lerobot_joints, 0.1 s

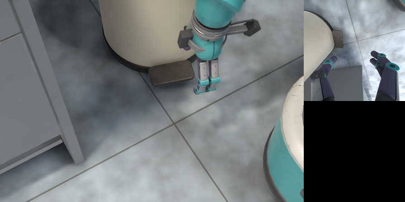R joints 59 64 104 -4 5 -134, 266 -340 203, 6 -11 -99, 24 97 -9, 75, tips 0 -46 122, 10 43 123, -10 43 123. Torso joints 63. Camera 566 61 948, -23 -44 -87, -87 50 -2
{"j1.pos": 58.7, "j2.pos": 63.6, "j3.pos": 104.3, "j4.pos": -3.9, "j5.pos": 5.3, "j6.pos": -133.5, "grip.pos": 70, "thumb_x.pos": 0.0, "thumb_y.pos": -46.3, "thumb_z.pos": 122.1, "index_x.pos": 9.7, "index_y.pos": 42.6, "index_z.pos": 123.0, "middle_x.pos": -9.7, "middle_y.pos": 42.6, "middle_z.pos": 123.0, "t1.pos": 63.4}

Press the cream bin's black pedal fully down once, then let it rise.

{"j1.pos": 59.4, "j2.pos": 66.2, "j3.pos": 104.6, "j4.pos": -6.7, "j5.pos": -2.9, "j6.pos": -119.1, "grip.pos": 55, "thumb_x.pos": 0.0, "thumb_y.pos": -39.3, "thumb_z.pos": 122.1, "index_x.pos": 9.7, "index_y.pos": 30.6, "index_z.pos": 123.0, "middle_x.pos": -9.7, "middle_y.pos": 30.6, "middle_z.pos": 123.0, "t1.pos": 63.5}
